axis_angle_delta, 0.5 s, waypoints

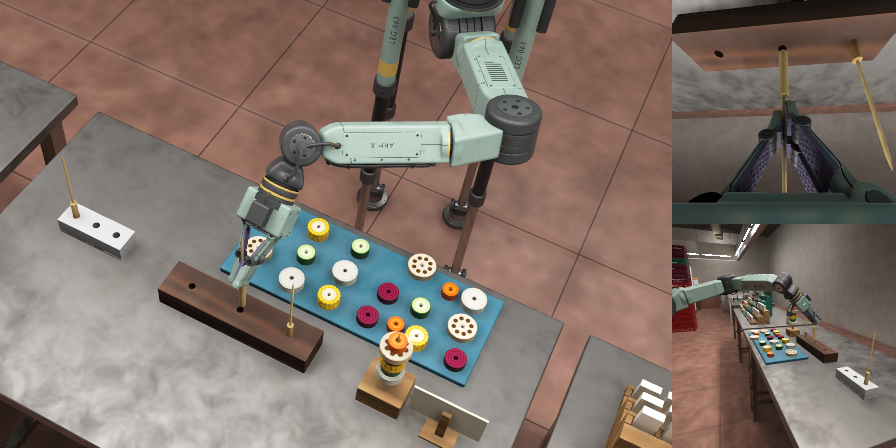R 858 -285 157, 67 -24 -71, 35 94 1, 2. Base. Camera 1695 -48 1457, -60 -6 -80, -20 98 8

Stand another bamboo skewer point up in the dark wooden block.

position: 0.3 -0.4 -1.4; rotation: -0.01 -1.00 0.07 1.0; gripper: 0.0
base: 0.0 0.0 0.0
